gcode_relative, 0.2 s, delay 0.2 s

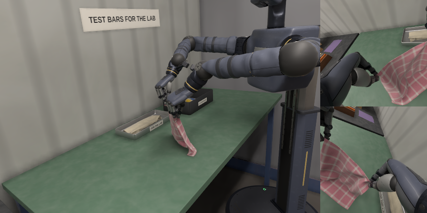R 565 -90 193, -1 16 -99, 96 27 3, 0, tips 13 39 126, 17 51 126, 7 45 62, -10 43 56, -22 42 51. L 566 119 195, 1 -21 -98, -99 12 -3, 0, tips 15 -39 125, 16 -53 126, 7 -45 63, -10 -43 56, -22 -41 51. Base. Camera 761 989 530, -14 -94 -31, -98 18 -9

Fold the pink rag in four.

T1 G91 G1 X13.8 Y-0.1 Z-14.2 A0.0 B-0.5 C0.1 S0.5
T2 G91 G1 X13.5 Y0.4 Z-14.3 A0.0 B-0.4 C-0.1 S0.4
